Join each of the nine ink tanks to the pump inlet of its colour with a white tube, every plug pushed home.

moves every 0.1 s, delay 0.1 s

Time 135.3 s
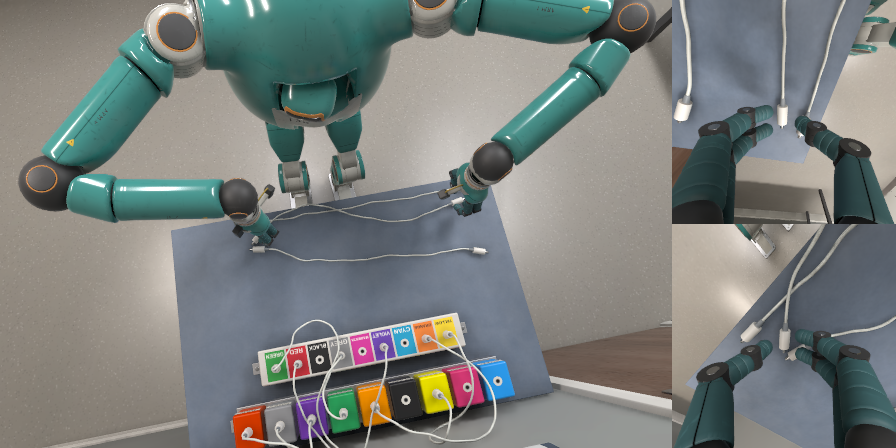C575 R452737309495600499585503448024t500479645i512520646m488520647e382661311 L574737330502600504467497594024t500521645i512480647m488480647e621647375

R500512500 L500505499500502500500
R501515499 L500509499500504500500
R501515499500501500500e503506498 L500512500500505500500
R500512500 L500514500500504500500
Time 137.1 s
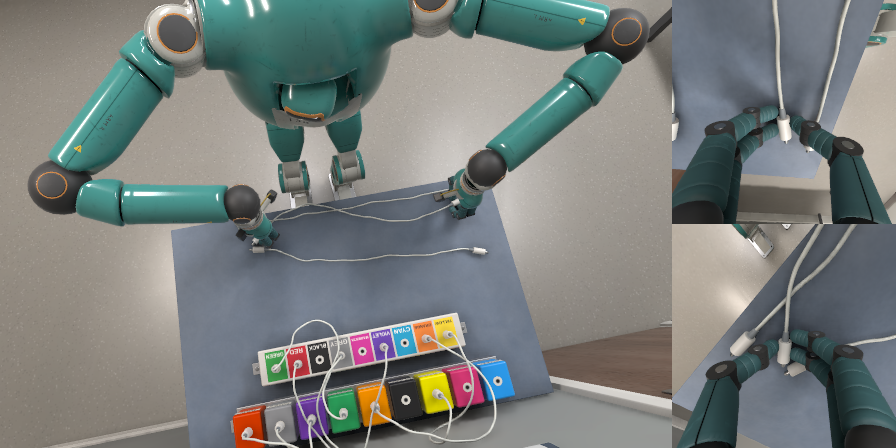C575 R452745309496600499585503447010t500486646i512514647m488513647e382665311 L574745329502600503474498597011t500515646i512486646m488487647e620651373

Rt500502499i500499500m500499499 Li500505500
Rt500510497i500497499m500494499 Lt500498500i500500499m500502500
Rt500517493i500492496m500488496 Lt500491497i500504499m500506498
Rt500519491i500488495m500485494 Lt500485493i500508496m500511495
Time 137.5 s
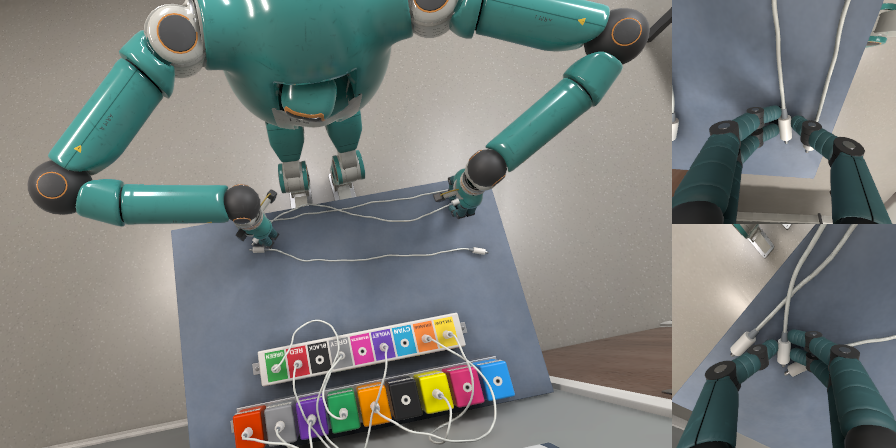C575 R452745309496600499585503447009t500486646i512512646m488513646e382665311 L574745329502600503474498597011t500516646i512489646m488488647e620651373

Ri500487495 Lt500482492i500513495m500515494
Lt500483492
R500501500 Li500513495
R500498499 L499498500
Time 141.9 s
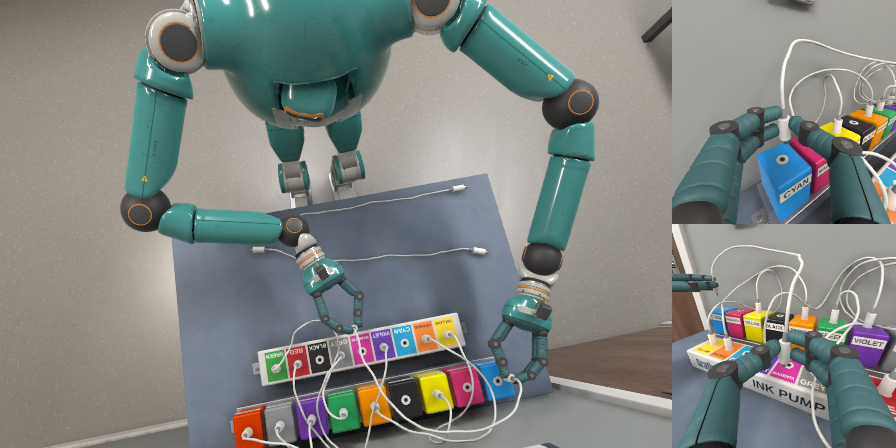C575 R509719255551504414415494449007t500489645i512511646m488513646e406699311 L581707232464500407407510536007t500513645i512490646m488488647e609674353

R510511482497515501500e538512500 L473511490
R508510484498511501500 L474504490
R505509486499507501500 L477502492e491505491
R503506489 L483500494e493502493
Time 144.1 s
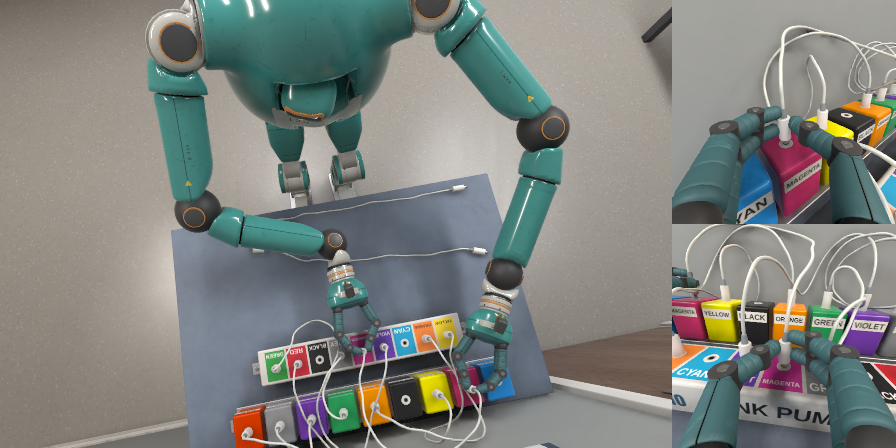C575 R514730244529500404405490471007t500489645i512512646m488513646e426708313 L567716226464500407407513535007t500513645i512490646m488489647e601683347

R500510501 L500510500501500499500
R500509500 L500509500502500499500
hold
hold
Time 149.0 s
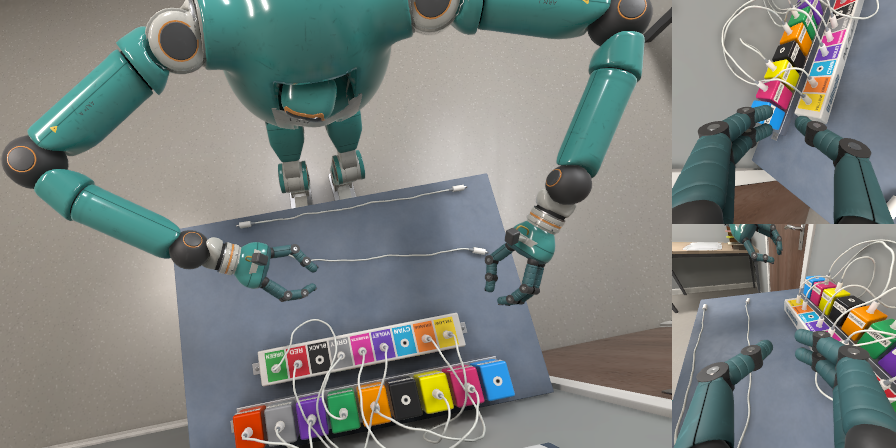C575 R485708279591538486489492401024t500479645i512520647m488520646e369666323 L579703271460555426459562568024t500521645i512480647m488480646e623650382

R482500512504486513500 L505506520510507489500
R482502511503487514500 L503507519510507489500
R482504511502488515500e503480497 L503508518510507489500
R482506511502490516500 L503510517510507489500
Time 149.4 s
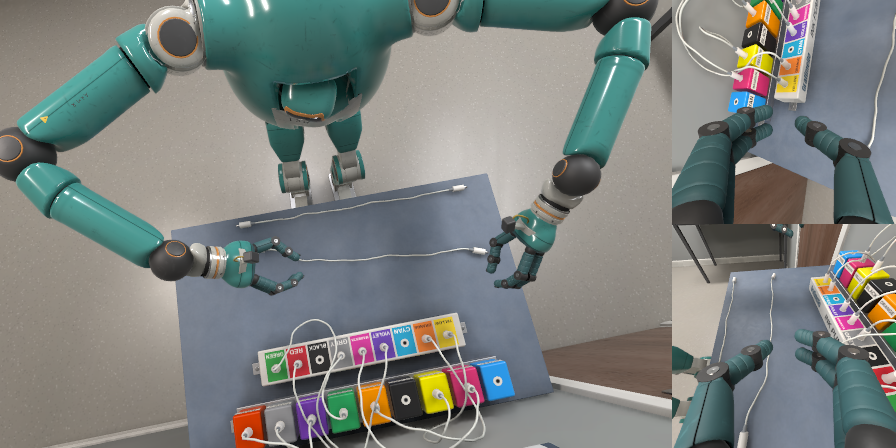C575 R476709284583556506509497400024t500479645i512520647m488520646e368659323 L581706280464571439477556579024t500521645i512480647m488480646e623647384

R483507512501492517500 L503511517510507489500
R484510512501494518500 L503512517511507489500
R485510511500495519500 L503512517511507489500
R485511510499496519500 L503513516511507489500
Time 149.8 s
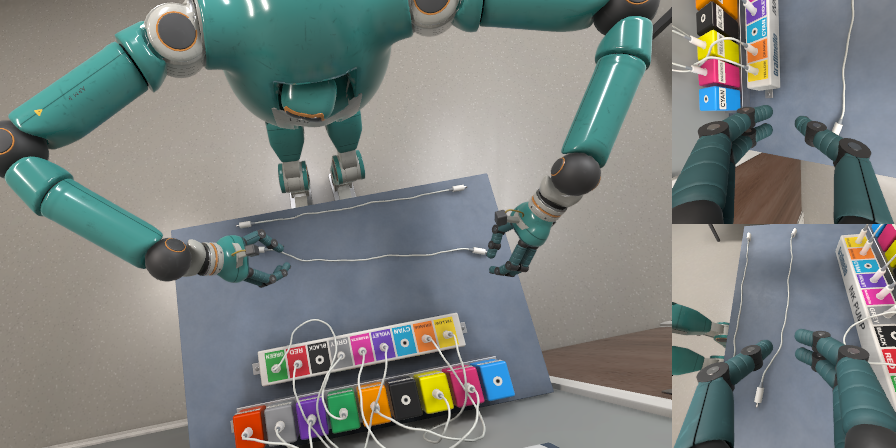C575 R468713289565575515520502402024t500479645i512520647m488520646e369652322 L583711287471584455494546589024t500521645i512480647m488480646e622646383

R486512511498498519500 L503514515510506489500
R486513511498499519500 L503515514511506489500
R486514511498500519500 L502515514511506489500
R487515511498501519500 L502516512511506490500
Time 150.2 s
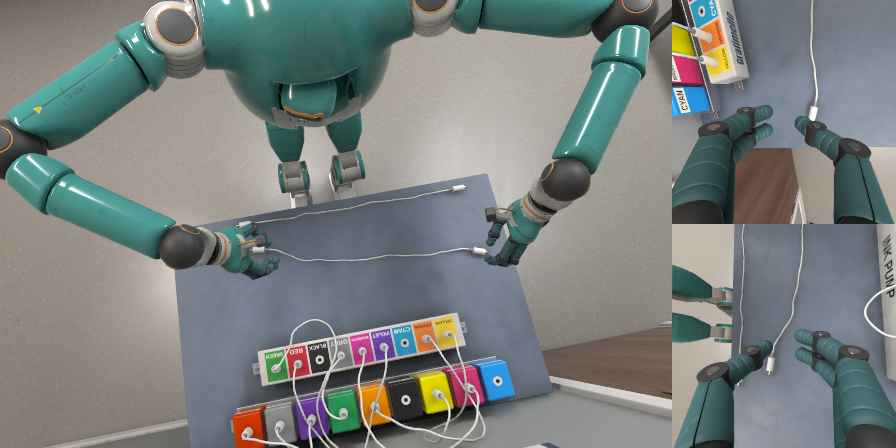C575 R461718293541590514522505403024t500479645i512520647m488520646e372647320 L584717294482594471509531595024t500521645i512480647m488480646e622646380

R488515511497501519500e512493490 L501518510512506490500
R489517510496502519500e517494487 L501520507512506490500
R491519509496502518500 L500521505512506490500
R494521508496502516500 L500522503511505491500
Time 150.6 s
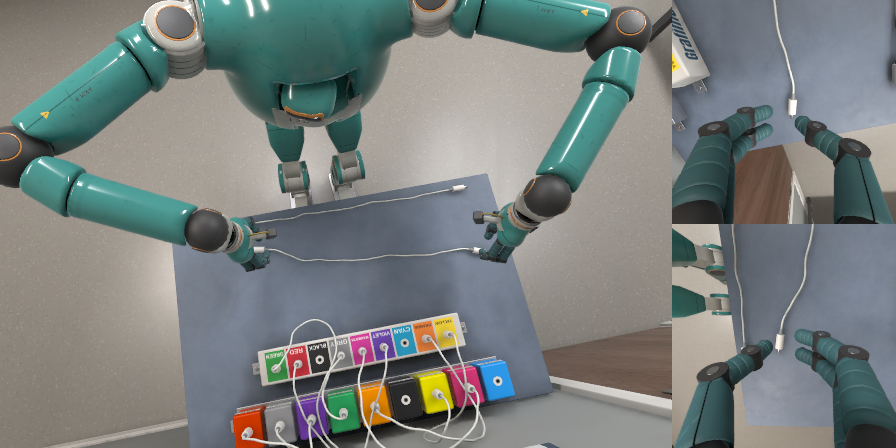C575 R456725297515599508518505402024t500479645i512520647m488520646e377645316 L585726299494599489521512597024t500521645i512480647m488480646e620649372

R497521507496502513500 L499521500509504493500
R499519505497502510500 L500519500506503495500
R499517504498502507500 L500516500504502497500e494505488
R499513503 L500513500
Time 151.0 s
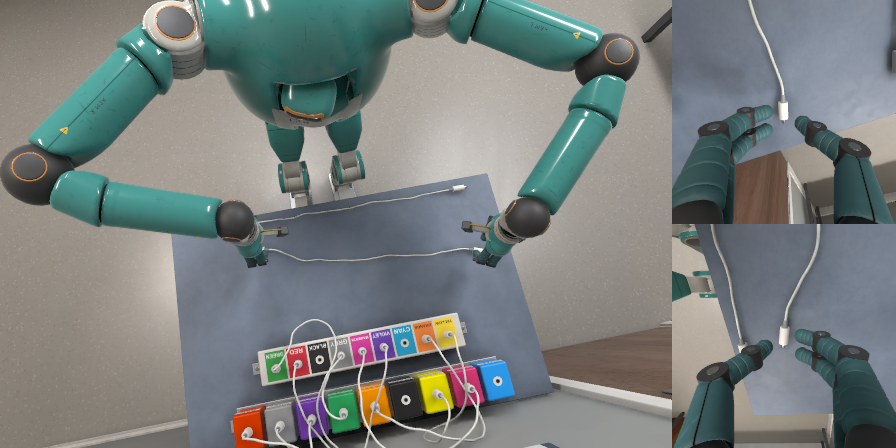C575 R454734300497600502515503401024t500479645i512520647m488520646e385647310 L585734300503600501526498596024t500521645i512480647m488480646e616654363

R500509502500500501500 L499508499
hold
L500501500
R500500500
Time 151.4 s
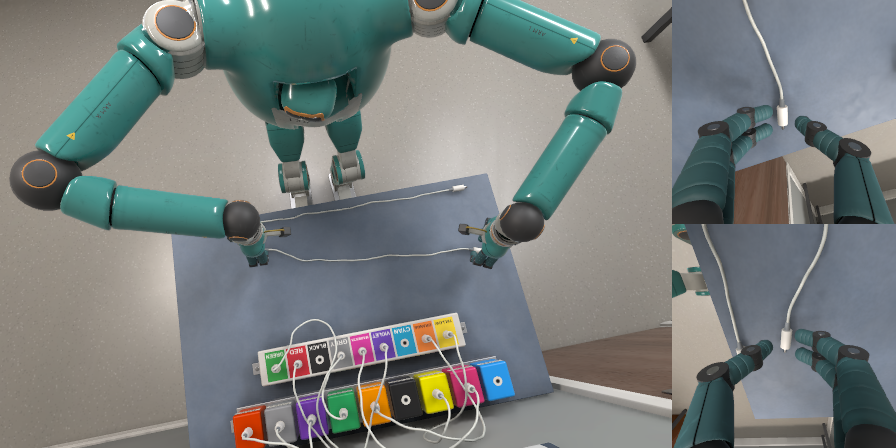C575 R454737301495600502514503401024t500479645i512520647m488520646e387649308 L585737299504600502527497596024t500521645i512480647m488480646e615656361

hold
L500501500
R500502500 L500506500
R500505499500501500500 L500513499501501499500
R500509498500502500500 L500516499
R500512498500502500500 L500516499
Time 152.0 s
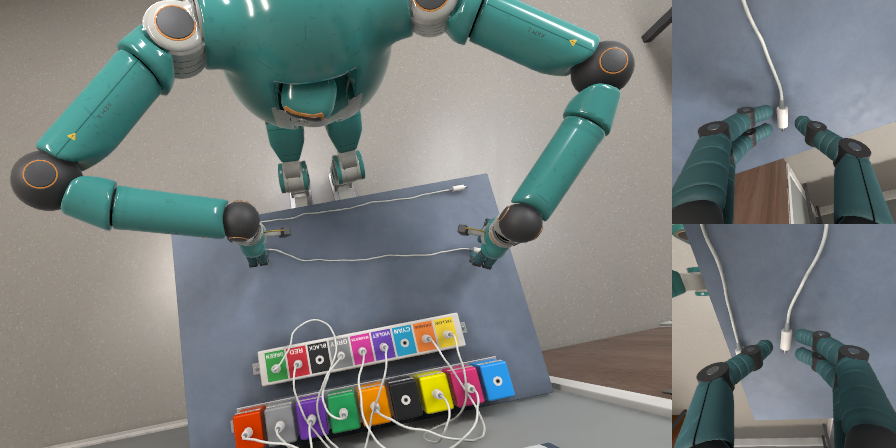C575 R454738300496600502514503401024t500479645i512520647m488520646e387650308 L585740299504600502527496596024t500521645i512480647m488480646e615657360

R500513499500502499500 L500512500
R500513500 L500508501
R500510500
R500507500 L500502500
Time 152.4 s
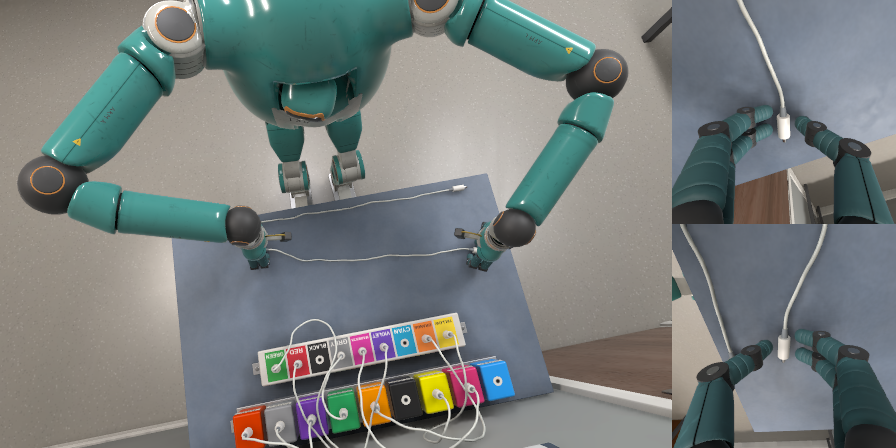C575 R454743300497600502511503401024t500479645i512520647m488520646e388653307 L585745299504600503528496596024t500521645i512480646m488480646e615660359

R500504500
hold
hold
Rt500505500i500496500m500496500 L500501501t500496500i500504500m500505500
R500501502501500501500
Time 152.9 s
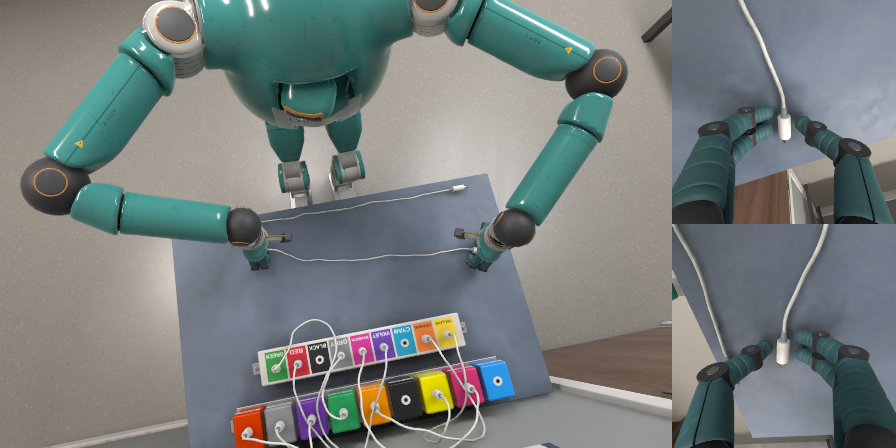C575 R454745300497600502511502401023t500479645i512519646m488520646e388654307 L585745299504600502528496596023t500521645i512481646m488480646e614660359

R500502502t500505500m500496500 L500502502t500496500
Rt500505500i500496500m500496500 Lt500496500i500504500m500505500
Rt500505500m500496500 L500502501t500496500m500505500
Rt500505500i500497501m500496500 Lt500496500i500504500m500505500
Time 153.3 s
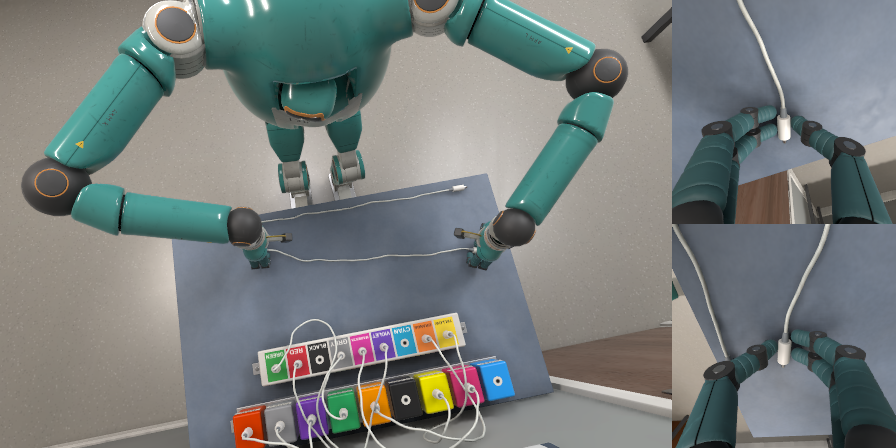C575 R454745300496600502511502401013t500486645i512515646m488515646e388654307 L585745299504600502528497596013t500515645i512484646m488486647e615660359

Rt500499500i500497501m500501500 Lt500501500m500501500
Rt500499500i500496501m500501500 Lt500501500i500504501m500499500
Ri500495500 Li500504501
Ri500495500
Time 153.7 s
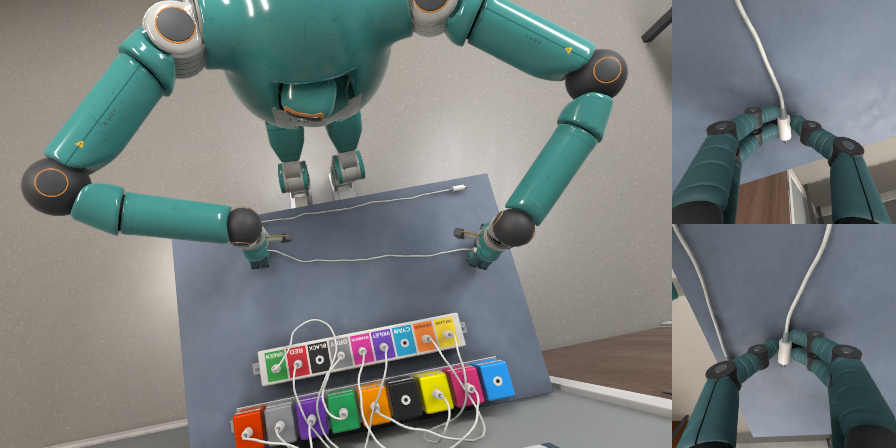C575 R454745300496600502511502401012t500486646i512513647m488515647e388654307 L585745299504600502528497596012t500516646i512488646m488486647e615660359

Ri500497500 Li500505500
Rt500508497i500496498m500495498 Li500505500
Rt500514494i500491496m500490496 Lt500495499i500503499m500504499
Rt500519491i500487494m500486494 Lt500488495i500507497m500509497
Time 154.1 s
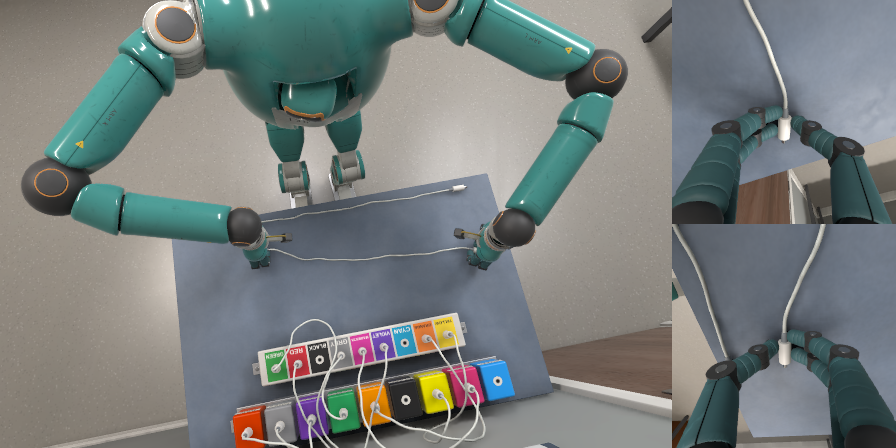C575 R454745300496600502511502401009t500487645i512511646m488514646e388654307 L585745299504600502528497596011t500516646i512491647m488486647e615660359

Rt500517492m500487495 Lt500482492i500511495m500513495
Li500513494m500513494
Lt500483492m500514494
Li500513494
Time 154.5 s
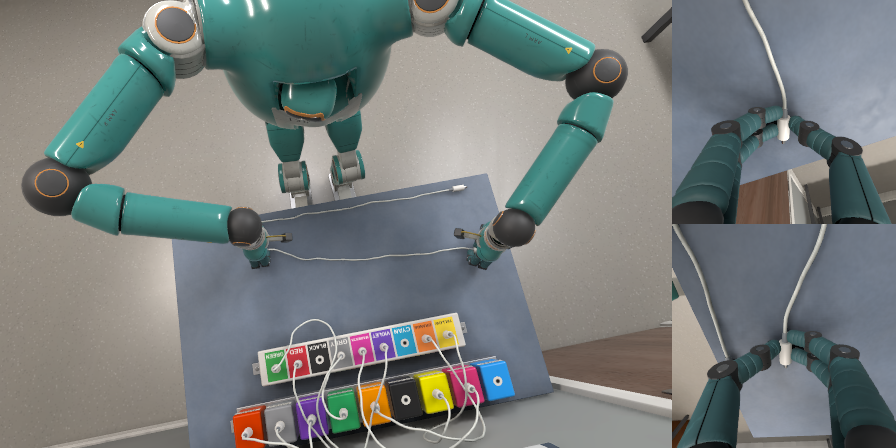C575 R454745300496600502511502401007t500489645i512511646m488514646e388654307 L585745299504600502528497596007t500513645i512491646m488488646e615660359

hold
hold
R500498500 L500497501
R501493500 L499492501500500500500
R502486498500500497500 L498486500499499501500
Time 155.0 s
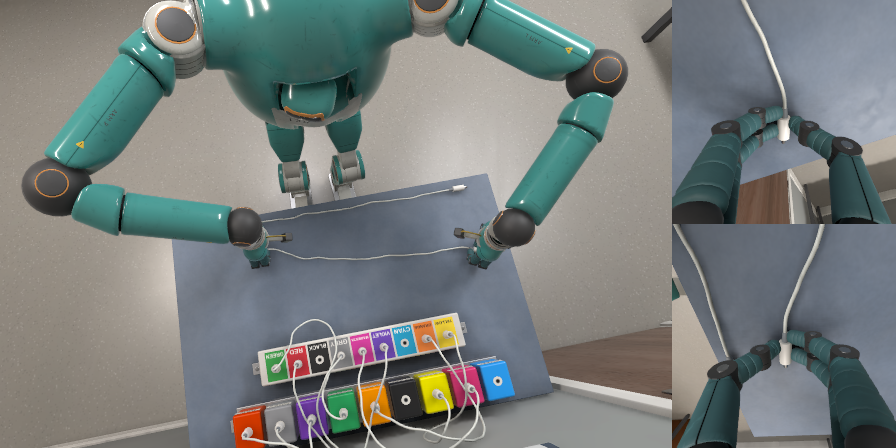C575 R454744300496600503511503401007t500489645i512511646m488514646e388654307 L585744299504600503528496596007t500513645i512491646m488488646e615660359

R503482497501500494500 L498482500498497501500
R505478495501499491500 L498478499496494502500
R507476494501498488500 L498475498494492504500
R510476492501498484500 L498474496492490505500
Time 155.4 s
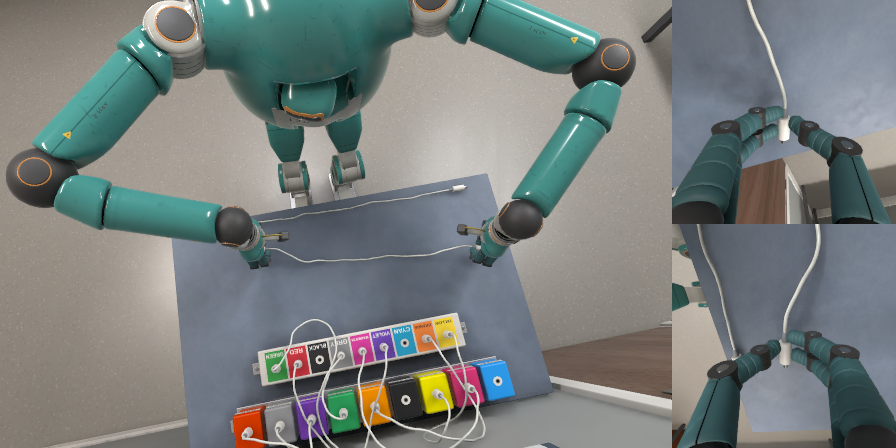C575 R456736298506600503512503401007t500489645i512511646m488514646e384651310 L584736299502600498522501598007t500513645i512491646m488488646e616656362

R512478492501498482500e483492514 L498474494491489505500
R514480491500498481500 L499475491490488506500
R516482490499498481500 L500476489490488506500
R517483490498498481500 L500477487491488506500e503488511
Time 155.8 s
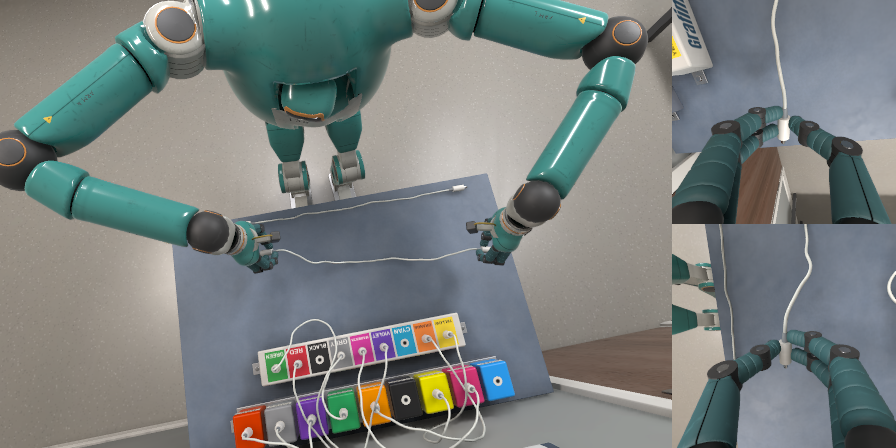C575 R462727295532595505516500401007t500489645i512511646m488514646e377648316 L583725295496599484505516599007t500513645i512491646m488488646e619651369

R517484490498498480500 L500478486491488507500
R518485490498498480500 L500478486490489507500
R519486491499498481500 L500480486490489507500
R520486490499498481500 L501479484490489507500
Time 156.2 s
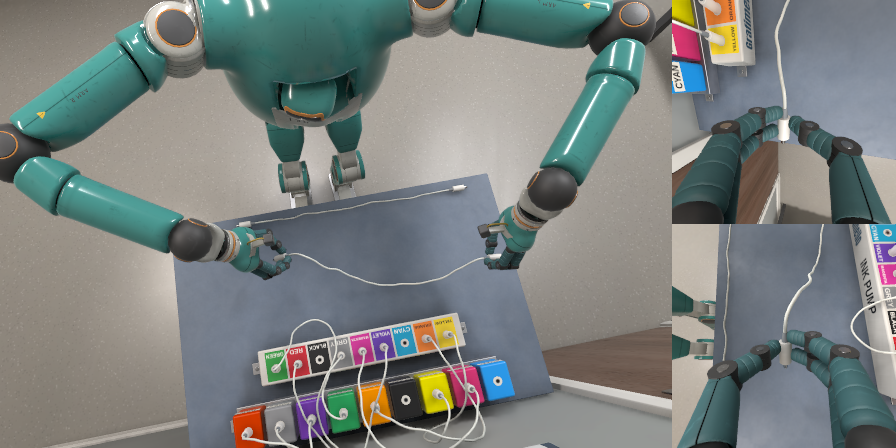C575 R470720291557582505518493402007t500489645i512511646m488514646e372650319 L583715289490595469486530594007t500513645i512491646m488488646e620647373

R520487490499499481500 L501479484490489507500
R520489489499500480500 L501480483490489508500
R521490489499501480500 L500481483490490508500
R522492489499503481500 L500482482490490508500
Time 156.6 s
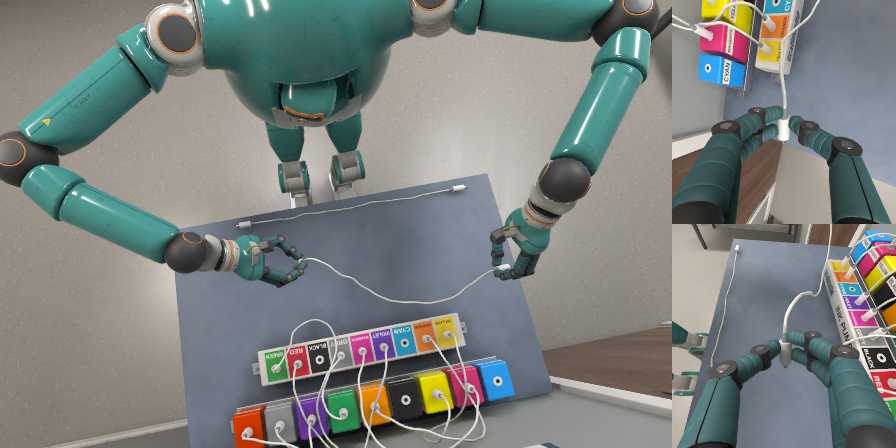C575 R480714287578562505516487402007t500489645i512511646m488514646e371657320 L583706282487587453467541585007t500513645i512491646m488488646e621645377

R522493489499505482500 L500483480490491509500
R522496489499508482500 L500485479490491509500
R523497489499510483500 L500486479489491509500
R524498489498512485500 L499487478489492510500
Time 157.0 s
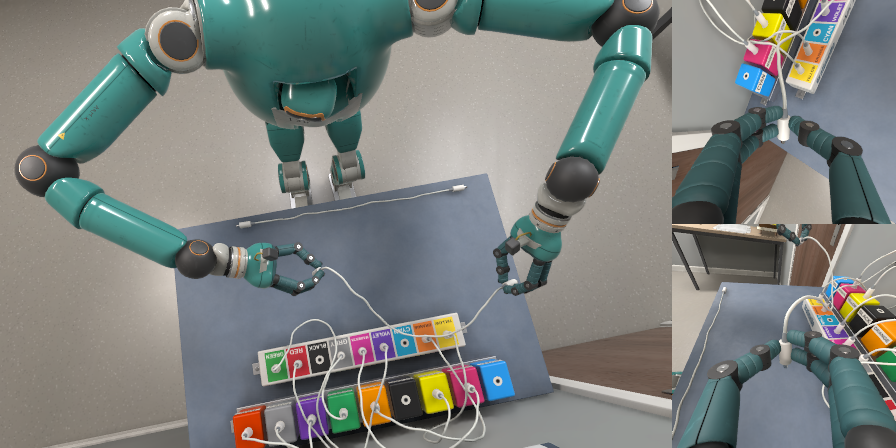C575 R490711282592540496503484401007t500489645i512511646m488514646e372669320 L583699273484577439450547573007t500513645i512491646m488488646e621646377

R525499489498513486500 L500488477489493510500
R525502490498515488500 L500490476489493511500
R525503489498516489500 L499492475489493511500
R525503489498517490500e521511487 L499493475489494511500e498507491
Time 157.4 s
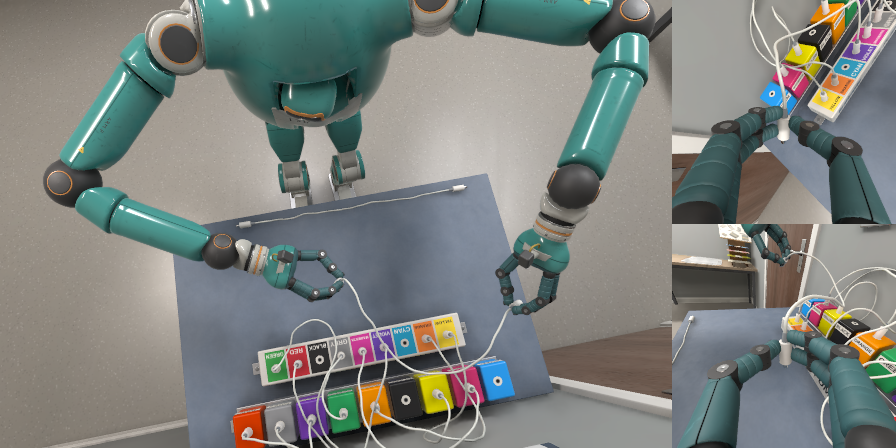C575 R501710277595521477480482404007t500489645i512511646m488514646e376680319 L583693262480563425436549559007t500513645i512491646m488488646e621648376

R524505489498518492500e525511485 L499495475490495511500
R524506489497518493500e529514485 L500495474489495512500
R524507489497518494500e533519488 L499497473489495512500
R525507489498519495500 L499498473490496512500
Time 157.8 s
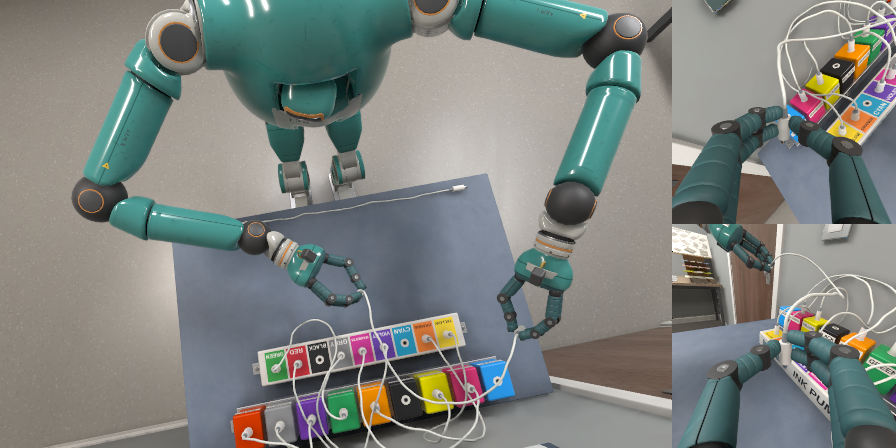C575 R511712272588508453455483413007t500489645i512511646m488514646e387686313 L583691251477547415423545546007t500513645i512491646m488488646e620652371

R525507488498519495500 L499499473490497512500
R524509488499519496500 L499503473490498513500
R523508487499520496500 L499505474490498513500
R524507487499520497500 L499508475490498513500
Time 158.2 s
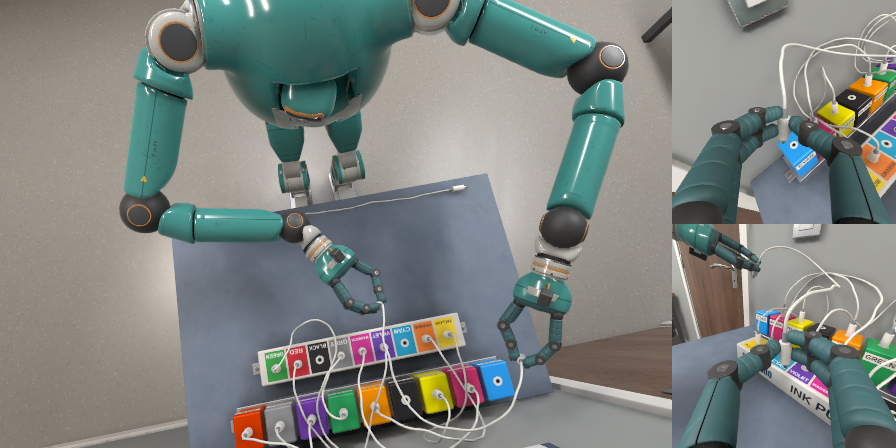C575 R522715266572502430431485429007t500489645i512511646m488514646e404697310 L582691239473530408414536537007t500513645i512491646m488488646e617662365

R524508487499520497500 L500513477490499514500
R522509486500519498500 L500519482491500514500
R520510484501519498500 L501524488492501514500
R518511482501517498500 L501527493494502513500
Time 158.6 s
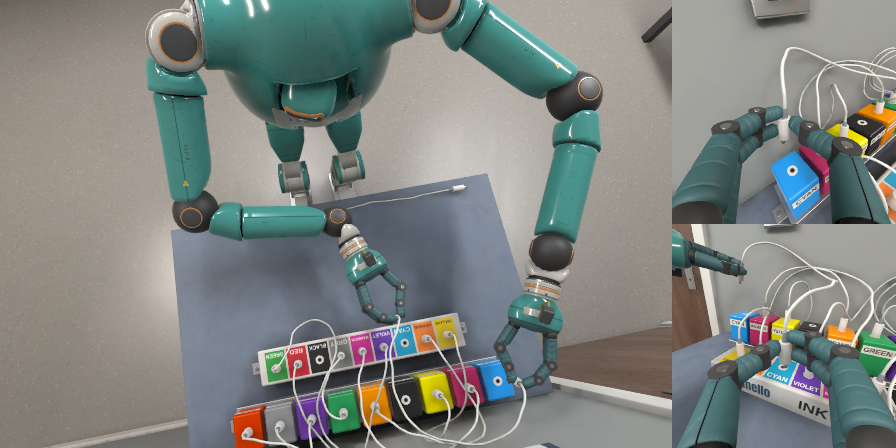C575 R531718260549499413413488451007t500489645i512511646m488514646e425707313 L581697231470511405408522532007t500513645i512491646m488488646e612674358

R515512481501514499500 L501526496495503511500
R510511482501511500500e533499505 L500524499497504507500
R507510484501507500500e524496503 L500520500499503504500
R504507488501504500500 L501514500
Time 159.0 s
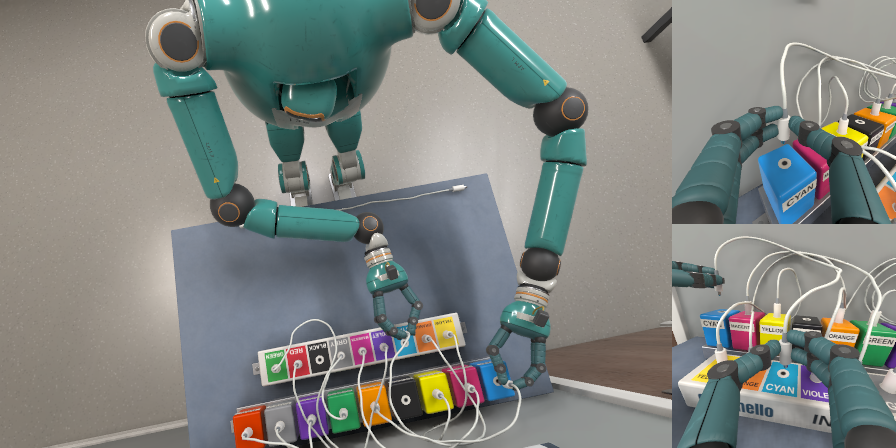C575 R537723252531499405405490469007t500489645i512511646m488514646e443710317 L582708230464501407407511536007t500513645i512491646m488488646e608679353

R502504492 L500509500
R501503496 L500506500
hold
R500500500
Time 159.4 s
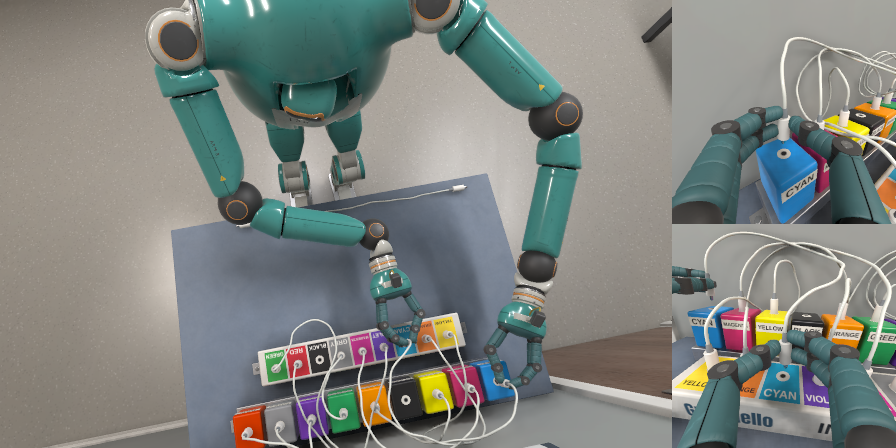C575 R537725249529500404405490471007t500489645i512511646m488514646e448709318 L582711229464501407407511536007t500513645i512491646m488488646e606681352

hold
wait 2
R500502500500500499500 L501501500500501501500
R501503499500500498500 L501503500501501502500
R501506499501499497500 L501506500502500504500
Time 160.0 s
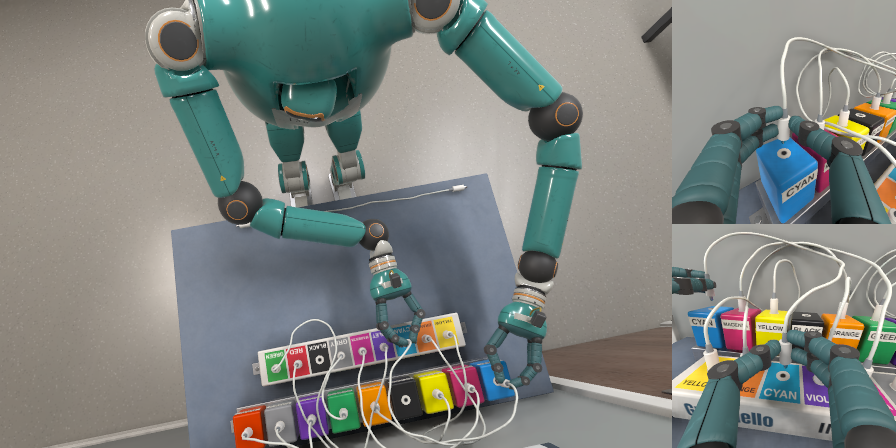C575 R537725249529500404405491471007t500489645i512511646m488514646e448709318 L582712230463501407407510537007t500513645i512491646m488488646e606681352

R501507499501499496500 L501507500502500505500
R500507500501500497500 L501507500501500504500
R500505500500500498500 L500505499500500503500
R500504500500500499500 L500505500
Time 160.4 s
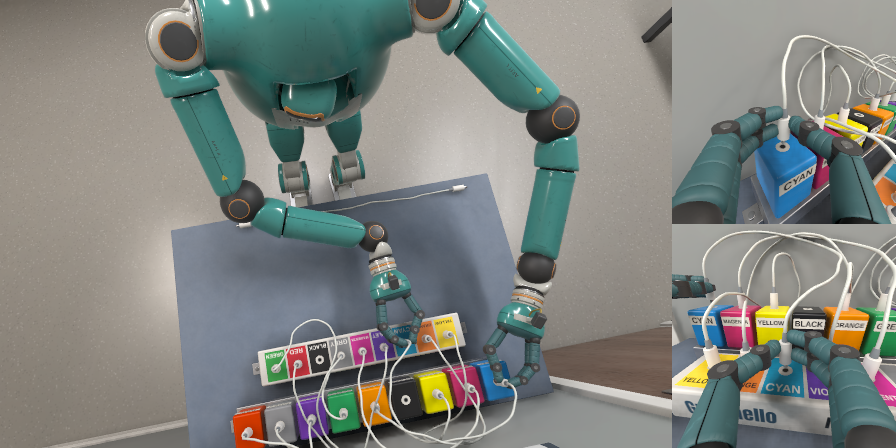C575 R538728248530500405405496470007t500489645i512511646m488514646e449710319 L582714229463500407407503537007t500513645i512491646m488488646e605681351

R500504500 L500505500
R500505500 L500505500
R500507500 L500506500
R500509500501500500500 L500508500501500500500
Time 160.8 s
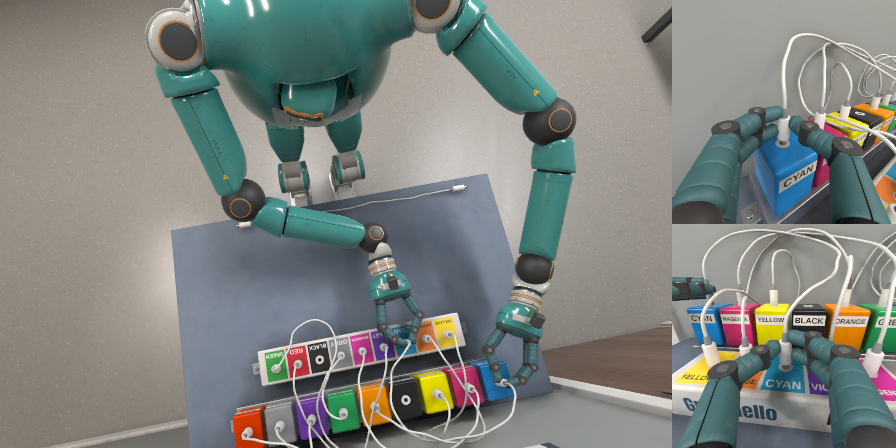C575 R538729248530499405405496470007t500489645i512511646m488514646e449711320 L582716229463500407407503537007t500513645i512491646m488488646e604683350

R500510500502500500500 L501511500502500499500
R500509500
L500508500
R499507499
